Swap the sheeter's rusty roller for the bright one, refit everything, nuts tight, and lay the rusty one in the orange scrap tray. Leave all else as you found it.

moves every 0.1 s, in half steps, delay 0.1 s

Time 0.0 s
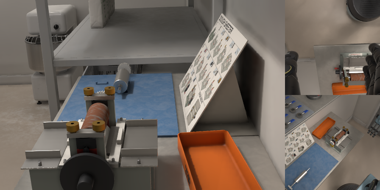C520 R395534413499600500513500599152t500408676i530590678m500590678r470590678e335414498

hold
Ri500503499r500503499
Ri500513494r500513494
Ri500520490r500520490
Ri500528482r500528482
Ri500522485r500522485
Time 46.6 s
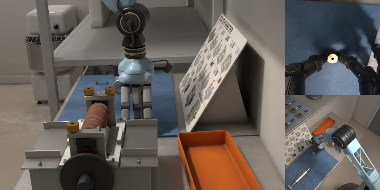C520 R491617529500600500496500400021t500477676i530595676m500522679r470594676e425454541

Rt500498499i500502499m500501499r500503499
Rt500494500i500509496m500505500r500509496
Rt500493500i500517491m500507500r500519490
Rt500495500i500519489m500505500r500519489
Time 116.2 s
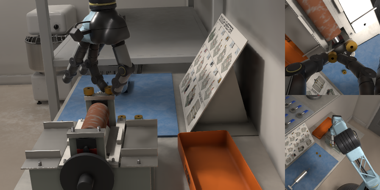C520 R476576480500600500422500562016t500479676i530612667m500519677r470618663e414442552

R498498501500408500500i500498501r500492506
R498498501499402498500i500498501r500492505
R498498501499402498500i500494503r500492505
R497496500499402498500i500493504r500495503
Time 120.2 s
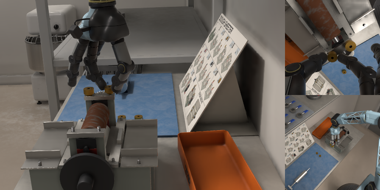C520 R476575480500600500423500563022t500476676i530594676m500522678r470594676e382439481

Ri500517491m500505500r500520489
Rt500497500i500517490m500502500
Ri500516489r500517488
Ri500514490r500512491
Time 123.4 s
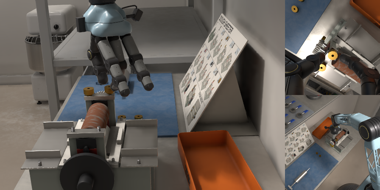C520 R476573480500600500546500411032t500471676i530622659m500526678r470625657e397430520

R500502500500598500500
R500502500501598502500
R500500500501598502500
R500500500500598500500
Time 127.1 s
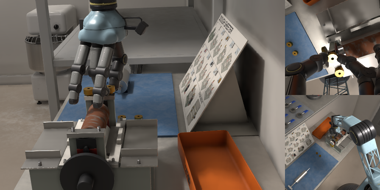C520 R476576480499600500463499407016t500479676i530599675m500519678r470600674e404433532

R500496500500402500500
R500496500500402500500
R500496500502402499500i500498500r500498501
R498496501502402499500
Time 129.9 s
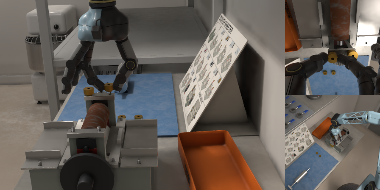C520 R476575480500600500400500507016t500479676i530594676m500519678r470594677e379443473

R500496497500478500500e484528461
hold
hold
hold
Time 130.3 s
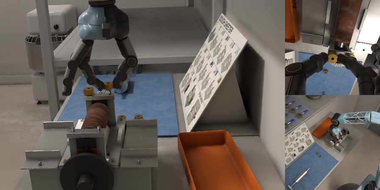C520 R476575480500600500400500492016t500479676i530594676m500519678r470594677e376449464

hold
hold
R500488500500502500500e491504492
R500478503500506500500e487502490
R499470506500522500500
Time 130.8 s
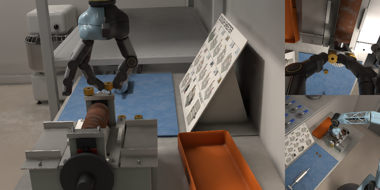C520 R476574480500600500400500493016t500479676i530594676m500519678r470594677e376450464

R499470511500542500500
R498470527500560500500
R493474539500572500500
R492480550500580500500
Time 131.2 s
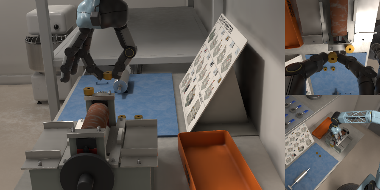C520 R476568483500600500402500520016t500479676i530594676m500519678r470594677e374444468

R493486555501584502500
R494490556501586502500
R492494557501586502500e510466561
R492496560500586500500e509468559
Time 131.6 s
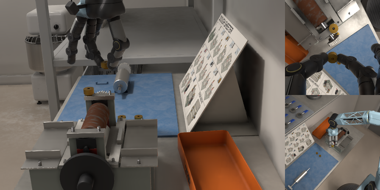C520 R474565494500600500431500573016t500479676i530594676m500519678r470594677e376435482

R491498559500586500500e510470561
R492500557500586500500e513470564
R492504557501584502500
R492506557501584502500
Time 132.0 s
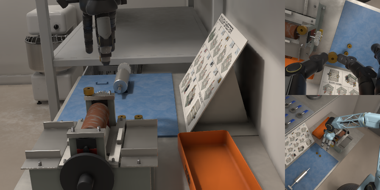C520 R472565506500600500488500599016t500479676i530594676m500519678r470594677e378428495

R493514555500584500500
R493520552500584500500
R493526549502584499500
R494532543503582500500
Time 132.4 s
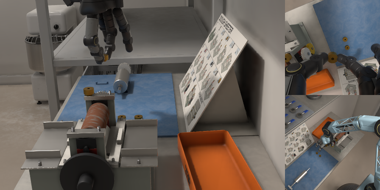C520 R471568517500600499548501588016t500479676i530594676m500519678r470594677e382424508

R494538538501582502500
R495544532500584500500
R497550528500586500500
R496552524500586500500
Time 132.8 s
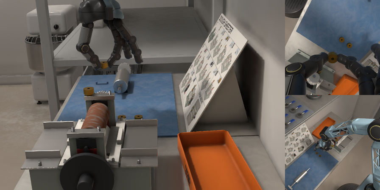C520 R469576525500600500590500543016t500479676i530594676m500519678r470594677e388425517

R497556518500588500500
R497560515500592500500
R499562511500596500500
R501566507500598500500e544528536
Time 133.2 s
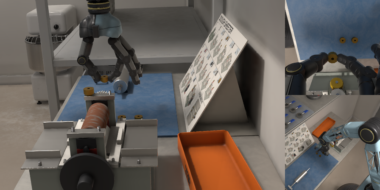C520 R469588530499600500598501479016t500479676i530594676m500519678r470594677e396428526

R500566503500598500500e546530535
R498564501500598500500
R500562503499596498500
R500560503499588498500
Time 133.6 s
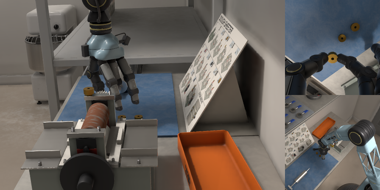C520 R468601530499600500559501420016t500479676i530594676m500519678r470594677e406435534

R500552500500576500500
R500542497500560500500
R500534500499542498500
R498526501499524498500
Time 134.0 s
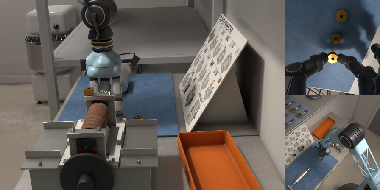C520 R469613530499600500507500400016t500479676i530594676m500519678r470594677e414442541

R498518501
R499510498t500510496m500485494
R500504500500500500500t500501500m500499500
R500500500t500499500m500501500
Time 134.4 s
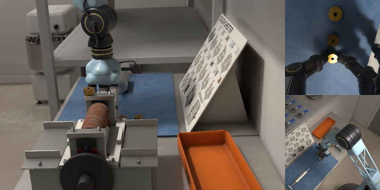C520 R468617530500600500496500400017t500479676i530594676m500519678r470594677e417445543

hold
Rt500499500
Rt500499500i500502499m500500499r500502499
Rt500495499i500506498m500504499r500506497
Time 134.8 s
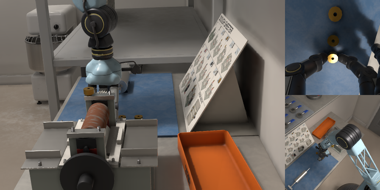C520 R469617530500600500495500400021t500477676i530594676m500522678r470594677e417445543

Rt500492499i500517491m500507499r500517491
Ri500518490m500507500r500520489
Rt500496500i500516490m500504500r500518488
Ri500513491m500501501r500513490
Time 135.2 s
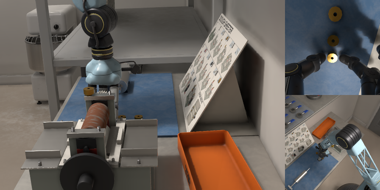C520 R469617530500600500496500400032t500471675i530607669m500527677r470609669e417445543

Ri500511492r500509492
Ri500509493r500508494
hold
hold
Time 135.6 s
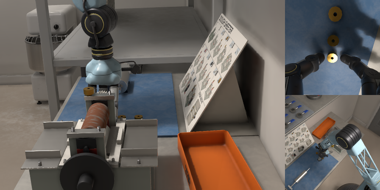C520 R468617530500600500496500400035t500470676i530622659m500528678r470622659e417445543

R500488500
R500474500500502500500t500501501m500499500
R500456500500512500500t500502500m500495499
R498442501500528500500t500508498i500497503m500487496r500496503
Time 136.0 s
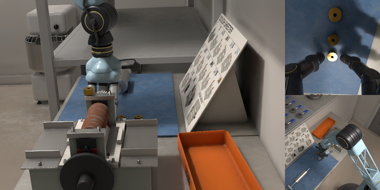C520 R469614530500600500495500400035t500470676i530624657m500528678r470624657e416443543

R500422500500548500500t500502499i500500499m500497499r500500499
R500404500500566500500t500499500i500501499m500503501r500501499
R499388493501580502500t500497501i500502498
R497378484501588502500e429448539
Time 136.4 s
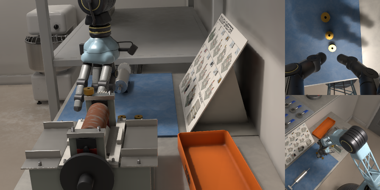C520 R468599530501600500463500407025t500473675i530623658m500522677r470623658e406434550

R497378467501592502500e431454529
R494386448500592503500e442462521
R493408421500592503500
R490434398500592503500
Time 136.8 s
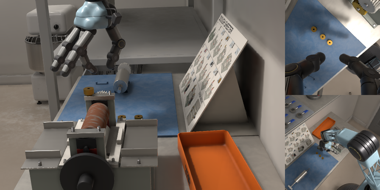C520 R468574524501600500414501449031t500471676i530625657m500526678r470625657e391424556

R489464381501594502500
R489486375501592502500
R489498381500584503500
R489502394498574501500
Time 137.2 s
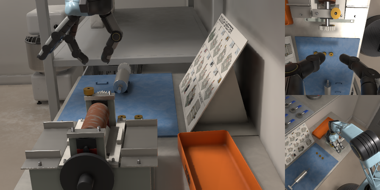C520 R466565501500600501401500515031t500471676i530625657m500526678r470625657e392424554

R490510413498562501500
R491518435498550501500e540530496
R496526463500532500500e537530508
R499524486499518498500e530524515
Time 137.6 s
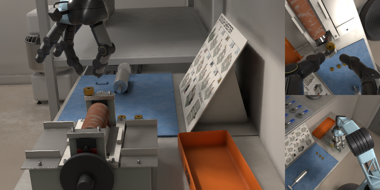C520 R464566482500600501419499559031t500471676i530625657m500526678r470625657e401429551

R499514496
hold
R500500500
hold
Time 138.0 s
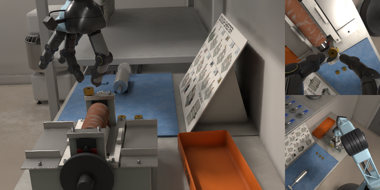C520 R464570480500600500424500565031t500471676i530625657m500526678r470625657e404433553

hold
hold
R498508501e508508507
R498518501e517516512
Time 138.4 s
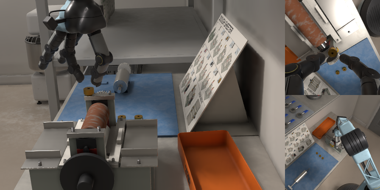C520 R464570480500600500424500565031t500471676i530625657m500526678r470625657e404433553

R501528502e525524516
R501530502e523522510
R500522500
R498512501t500501500m500498500
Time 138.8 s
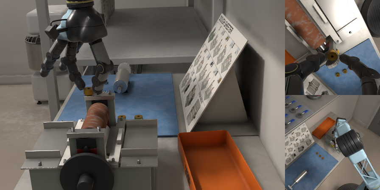C520 R464575481500600500424500565031t500471676i530625657m500526678r470625657e409437555

Rt500505500m500495500
R500502500
Rm500495500
Rt500505500m500495500
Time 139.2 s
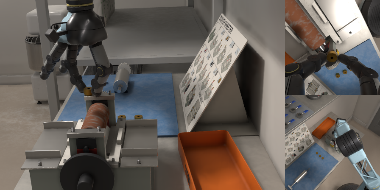C520 R464576481500600500424500565024t500475676i530625657m500522678r470625657e409437555

Rt500505500m500495500
Rt500501500m500499500
Rt500506497i500497503m500489495r500497503
Rt500513494i500493506m500478490r500493506
Rt500519492m500471486
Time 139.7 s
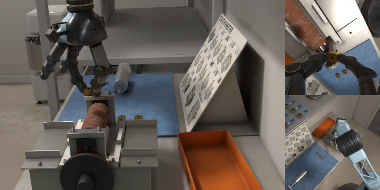C520 R464576481500600500424500565019t500477676i530624658m500519678r470624658e409437555

R500498500500494500500t500518493i500492506r500492506
R500498500500460500500i500492506r500492506
R500498500500424500500i500492506m500473488r500492506
R500496500500406500500i500492505r500492505
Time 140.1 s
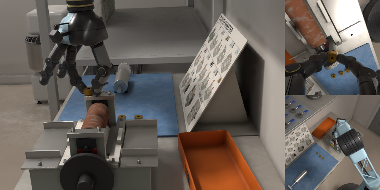C520 R464577481500600500413500549017t500478675i530614665m500518677r470614665e409437554

R500496500499402498500i500492505r500492505
R500498500499402498500i500492505r500492505
R500496500499402498500i500492505m500472487r500492505
R501496502500402500500i500492505r500492504
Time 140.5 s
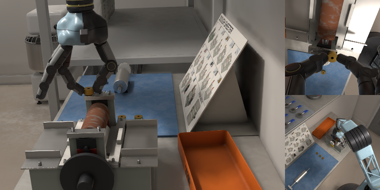C520 R463577481500600500402500480017t500478675i530605671m500519678r470605671e404432545

R501496502500402500500
R501496502500402497500
R501496502500402497500i500499500r500496502
R501496502502404499500
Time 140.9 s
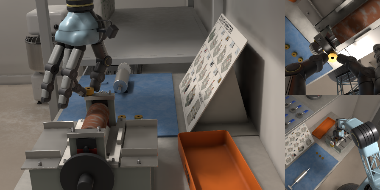C520 R463577480500600500440500420017t500479675i530598675m500519678r470598675e400429537

R501496502500404500500
R503496503499402498500i500498500
R503496503500402497500
R503496503502402499500i500497501
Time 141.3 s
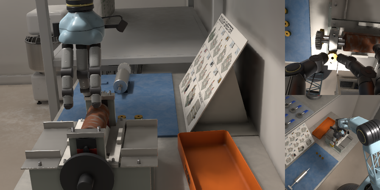C520 R463577480500600499507499400017t500479675i530597675m500519678r470595676e396427530

R503496503500402500500
R501496504500402500500
R501496504500404500500
R501496504500404500500
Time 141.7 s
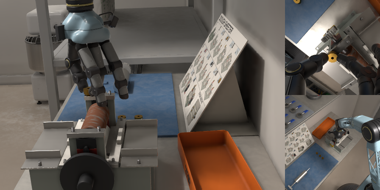C520 R464577480500600499571500430017t500479675i530595676m500519678r470595676e392426522

R501496504500402500500
R501496504501402502500
R501496504501402502500
R499496506502402499500
